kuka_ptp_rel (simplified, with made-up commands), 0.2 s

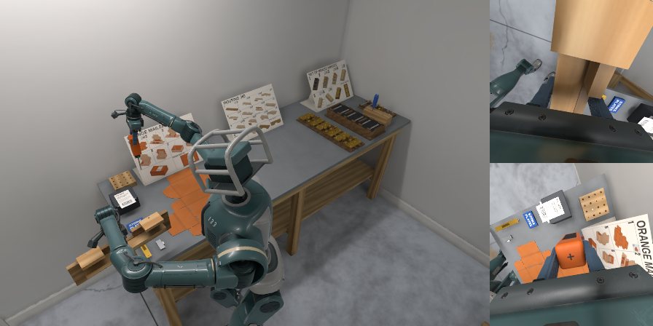R joints 105 67 -71 53 -98 109 146, 474 -588 353, 21 8 -97, 34 -94 0, 42. L joints 99 3 -96 70 -80 88 -80, 497 -41 197, 0 1 -100, 56 -83 -1, 58. Torso joints 415. Base. Camera 107 802 1278, -10 -77 -64, -99 15 -2

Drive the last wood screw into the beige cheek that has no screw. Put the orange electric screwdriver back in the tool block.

R: GRIP(32.1)
L: GRIP(17.8)
SET_base({forward 6.2, left 1.5, turn_left 0.43})
